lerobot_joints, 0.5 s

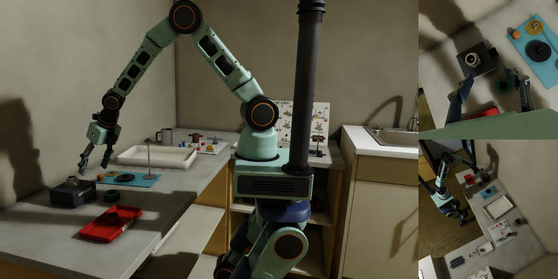R joints -11 34 -11 107 -11 16 -142, 620 -16 133, 41 -13 -90, -40 -92 -5, 86. Torso joints 377. Camera 81 944 494, 11 -96 -24, -99 -12 1
{"j1.pos": -11.1, "j2.pos": 33.9, "j3.pos": -10.7, "j4.pos": 107.0, "j5.pos": -11.2, "j6.pos": 16.0, "j7.pos": -142.5, "grip.pos": 62, "t1.pos": 377.2}

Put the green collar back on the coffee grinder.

{"j1.pos": 3.0, "j2.pos": 43.4, "j3.pos": 0.7, "j4.pos": 94.4, "j5.pos": -1.3, "j6.pos": 41.5, "j7.pos": -151.2, "grip.pos": 62, "t1.pos": 376.7}
